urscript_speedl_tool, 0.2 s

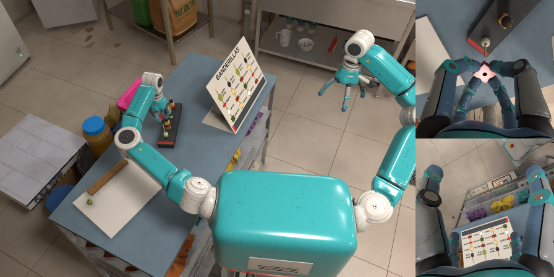R 436 878 885, 0 100 0, -99 0 12, 126, tips 0 -73 123, 72 0 123, 0 72 123, -72 0 123. L -267 1125 1031, 1 100 1, 18 -1 98, 19, tips 0 17 122, 17 0 121, 0 -16 121, -16 0 122. Base. Camera 1313, -4 78 62, 100 5 0

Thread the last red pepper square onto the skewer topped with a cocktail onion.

speedl(in_tool([0.000, 0.000, 0.000, 0.00, 0.00, 0.00]), a=5) # right
rq_move(0) # right
set_thumb([0.000, 0.000, 0.000]) # right
set_index([0.000, 0.000, 0.000]) # right
set_middle([0.000, 0.000, 0.000]) # right
set_ring([0.000, 0.000, 0.000]) # right
speedl(in_tool([0.007, 0.003, 0.098, 0.00, 0.00, 0.00]), a=5) # left
rq_move(247) # left
set_thumb([0.000, 0.000, 0.000]) # left
set_index([0.000, 0.000, 0.000]) # left
set_middle([0.000, 0.000, 0.000]) # left
set_ring([0.000, 0.000, 0.000]) # left
set_base([0.000, 0.000, 0.00])
